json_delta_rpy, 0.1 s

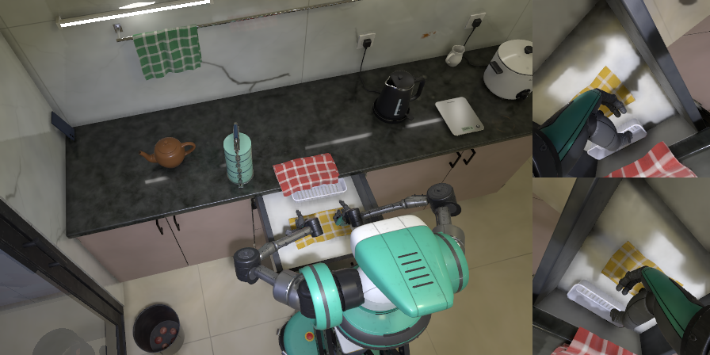R 485 -93 815, 92 -1 -40, -40 0 -92, 36, tips 15 21 124, 24 72 125, 6 72 125, -10 41 66, -21 39 59. L 486 108 817, 92 0 -39, 39 0 92, 35, tips 15 -22 124, 23 -72 126, 6 -72 126, -10 -40 66, -22 -39 59. Base. Camera -283 444 2518, 50 -13 -85, -25 -97 -1

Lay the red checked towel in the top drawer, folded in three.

{"right": {"position": {"x": 10.2, "y": 1.8, "z": 3.4}, "rotation": {"roll": -0.1, "pitch": -2.8, "yaw": -0.1}}, "left": {"position": {"x": 10.0, "y": 2.9, "z": 3.2}, "rotation": {"roll": 0.1, "pitch": -2.7, "yaw": 0.0}}}
